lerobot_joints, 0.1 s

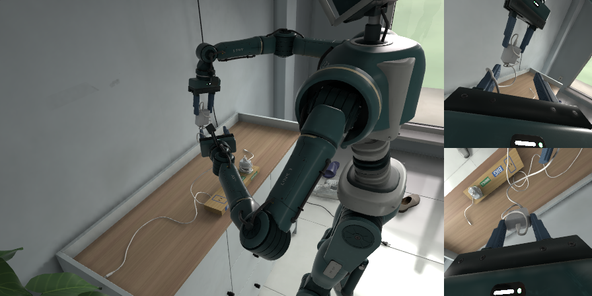R joints 95 5 -91 60 -85 82 -105, 565 32 344, 9 15 -98, 33 93 18, 50. L joints 12 52 -37 118 -51 4 -81, 471 110 313, 66 -75 1, -75 -66 0, 70. Torso joints 487. Base. Camera -104 895 809, 49 -71 -50, -84 -53 -8
{"right_j1.pos": 94.7, "right_j2.pos": 5.0, "right_j3.pos": -90.7, "right_j4.pos": 60.3, "right_j5.pos": -85.0, "right_j6.pos": 81.8, "right_j7.pos": -104.7, "right_grip.pos": 46, "left_j1.pos": 11.9, "left_j2.pos": 51.6, "left_j3.pos": -37.0, "left_j4.pos": 117.9, "left_j5.pos": -50.9, "left_j6.pos": 4.3, "left_j7.pos": -81.3, "left_grip.pos": 64, "t1.pos": 486.5, "forward.pos": 0.0, "left.pos": 0.0, "turn_left.pos": 0.0}

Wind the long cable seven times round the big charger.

{"right_j1.pos": 96.8, "right_j2.pos": 1.6, "right_j3.pos": -91.8, "right_j4.pos": 56.8, "right_j5.pos": -83.3, "right_j6.pos": 88.6, "right_j7.pos": -104.9, "right_grip.pos": 37, "left_j1.pos": 11.9, "left_j2.pos": 51.6, "left_j3.pos": -37.0, "left_j4.pos": 117.9, "left_j5.pos": -50.9, "left_j6.pos": 4.3, "left_j7.pos": -81.3, "left_grip.pos": 64, "t1.pos": 486.5, "forward.pos": 0.0, "left.pos": 0.0, "turn_left.pos": 0.0}
